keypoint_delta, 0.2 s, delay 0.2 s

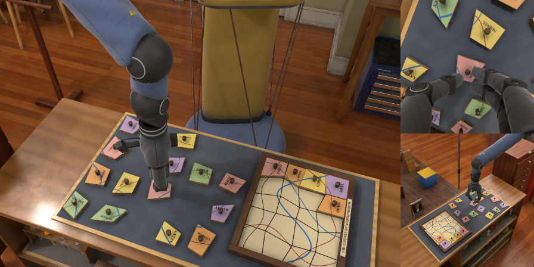R -99 780 563, 0 100 0, -15 0 99, 13, tips 0 -19 177, 15 17 178, -15 17 178. Base. Camera 1646, 0 74 68, 100 0 0

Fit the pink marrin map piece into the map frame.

R503525501499500504500500495t500500500i500500500m500500500
